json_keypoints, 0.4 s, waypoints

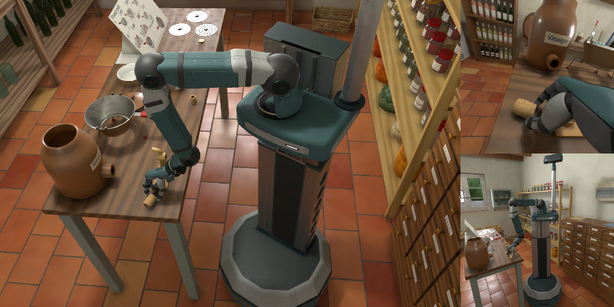R 350 -336 22, 47 4 -88, 8 -100 0, 15, tips 15 26 124, 16 68 125, 7 44 71. Base. Camera 829 414 1186, -52 -41 -75, -57 82 -5
{"arm": {"points": [294.4, -340.7, 128.4, 349.0, -318.5, 22.4, 351.8, -353.5, 22.3], "thumb": [15.2, 25.6, 124.0], "index": [15.8, 67.7, 125.2], "middle": [6.5, 43.8, 70.6]}, "base": [0.0, 0.0, 0.000]}

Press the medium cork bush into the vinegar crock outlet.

{"arm": {"points": [294.4, -340.8, 132.2, 349.6, -326.0, 26.2, 351.2, -346.1, 26.2], "thumb": [16.2, 38.3, 121.1], "index": [17.3, 55.0, 122.2], "middle": [6.5, 43.8, 65.2]}, "base": [0.1, 0.0, -0.001]}
